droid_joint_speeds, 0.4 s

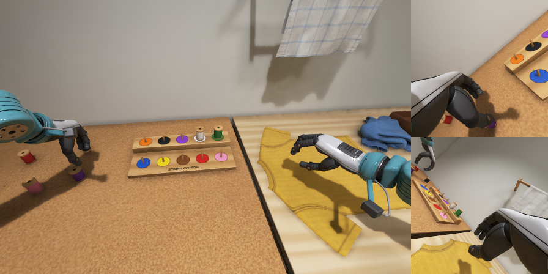R joints 107 82 -115 121 -21 -7 102, 545 -260 897, 49 33 -81, 67 46 59, 24, tips 15 27 124, 21 66 125, 4 66 125. L joints 94 69 -79 113 56 -73 61, 562 351 896, 1 0 -100, -97 -22 -1, 49, tips 15 -15 124, 21 -79 125, 4 -79 125. Torso joints 198. Base. Head 0 40. Camera 201 0 1260, 76 0 -64, 0 -100 0

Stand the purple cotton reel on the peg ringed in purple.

[0.00, 0.00, 0.00, 0.00, 0.00, 0.00, 0.00, 0.75, 0.000, 0.000, 0.000, 0.000, 0.000, 0.000, 0.000, 0.000, 0.000, -0.19, 0.18, -0.05, 0.01, -0.13, 0.21, 0.04, 0.49, 0.000, 0.000, 0.000, 0.000, 0.000, 0.000, 0.000, 0.000, 0.000, 0.000, 0.000, 0.000, 0.000, 0.00, 0.00]
